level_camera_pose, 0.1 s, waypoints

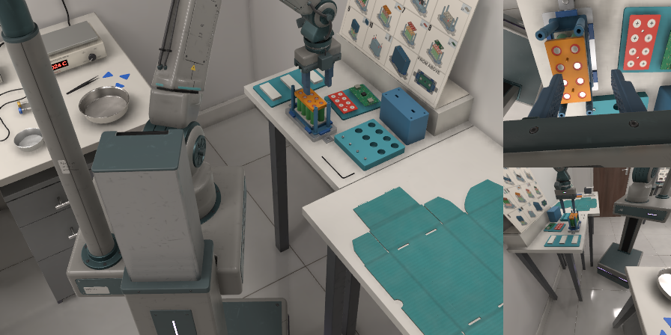R 111 984 1286, 1 100 0, 88 -1 47, 55. Base. Camera 1899, -4 70 71, 100 6 0
R528746571501600500588499547055 B500500500

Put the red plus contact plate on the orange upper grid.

R542752581501600500588499548055
